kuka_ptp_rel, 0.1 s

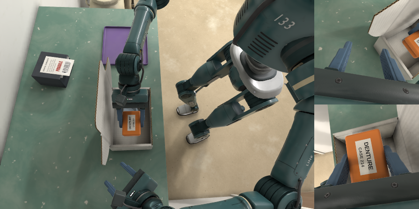R joints 73 9 -82 72 -95 51 -18, 532 130 113, 14 63 -76, 97 -24 -2, 61. L joints 49 48 -35 74 94 -67 132, 610 284 159, 44 -63 -65, -82 -58 1, 54. Torso joints 417. Base. Camera 544 308 744, -17 -33 -93, -96 28 8

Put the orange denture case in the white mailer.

R: PTP_REL {A1 -1.54, A2 -0.98, A3 -0.51, A4 -2.30, A5 -0.43, A6 -1.50, A7 -1.53}
R: GRIP(49.7)
